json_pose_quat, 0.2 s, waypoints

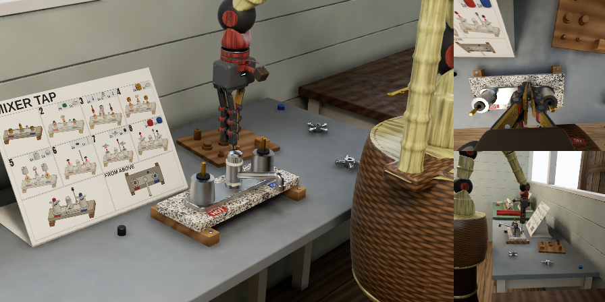R 439 243 153, 0 0 -100, 18 -98 0, 4. Base. Camera -808 1242 810, 72 -57 -40, -60 -80 4
{"arm": {"position": [0.439, 0.243, 0.153], "rotation": [0.001, 0.996, 0.089, 0.000], "gripper": 0.004}, "base": [0.000, 0.000, 0.000]}

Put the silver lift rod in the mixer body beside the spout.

{"arm": {"position": [0.439, 0.243, 0.152], "rotation": [0.000, 0.996, 0.088, -0.002], "gripper": 0.018}}
